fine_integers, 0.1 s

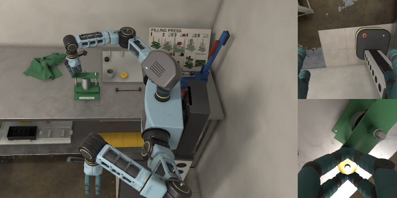R 519 -367 191, 0 0 -100, -66 75 0, 0, tips 19 -2 130, 19 4 131, -19 4 131, -19 -4 130. L 303 341 391, 0 0 -100, -1 -100 0, 112, tips 19 66 131, 19 -66 131, -19 -66 131, -19 66 131. Base. Camera 203 808 1450, -7 -63 -78, -99 -1 10
51860,-36692,19069,11108,-29341,-18,0,1949,-246,13002,1857,398,13053,-1857,428,13066,-1857,-367,13019,30320,34140,39059,31388,-90,-24,11170,1858,6605,13107,1857,-6604,13107,-1857,-6604,13106,-1857,6608,13105,0,0,0

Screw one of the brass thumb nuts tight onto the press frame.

51894,-36657,19118,954,-31352,-41,0,1898,320,12751,1857,-702,12499,-1857,-676,12516,-1857,649,12478,30322,34157,39061,31381,-92,-14,11170,1858,6605,13107,1857,-6604,13107,-1857,-6604,13106,-1857,6608,13105,4,7,-1
